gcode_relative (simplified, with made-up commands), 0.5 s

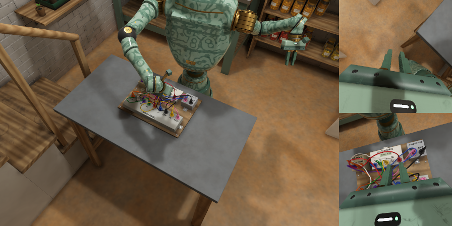R 422 -45 173, -61 11 -78, 17 98 0, 20. L 59 533 239, 48 18 -86, 34 -94 0, 20. Base. Camera 1250 276 1195, -54 -20 -81, -35 94 0

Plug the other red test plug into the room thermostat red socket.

T1 G91 G1 X-24.8 Y14.6 Z-58.9 A-1.5 B-8.0 C0.1 S19.8
